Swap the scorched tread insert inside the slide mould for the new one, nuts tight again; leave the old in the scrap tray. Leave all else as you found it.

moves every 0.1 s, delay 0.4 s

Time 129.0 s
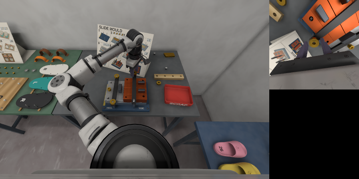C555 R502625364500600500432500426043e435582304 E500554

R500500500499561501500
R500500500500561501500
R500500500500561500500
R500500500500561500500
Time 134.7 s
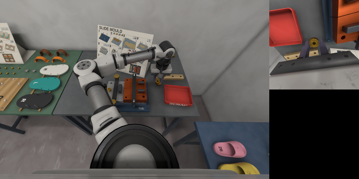C555 R541638352500600500401500515031e456582321 E500554

R500512500500500501514
R500506500
hold
hold
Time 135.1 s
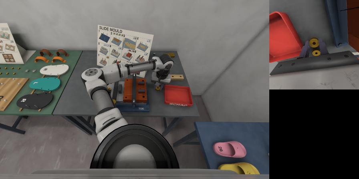C555 R542653352500600500403501522031e457591319 E500554

hold
hold
hold
R500500500
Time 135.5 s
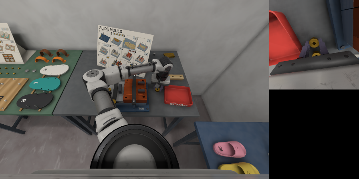C555 R542655352500600500403500522037e457591320 E500554

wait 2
R500489500
R500476500
R498459500501502500500e497478502
R494449501500506500500e492472500
R484444503500516500500e487469496
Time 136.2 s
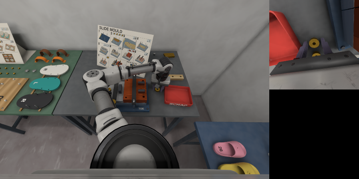C555 R542655352500600500403500522045e457591320 E500554

R474448504499527500500
R462461506499540501500
R452475508500549501500
R447487510500555501500e466495474
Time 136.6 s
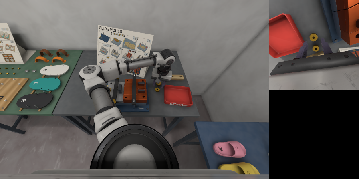C555 R540637352500600500404500529045e454581320 E500554

R446493510499557501500e468497473
R446495510499557501500e472498474
R446495509499557501500e474499474
R446496509500557501500e476499474
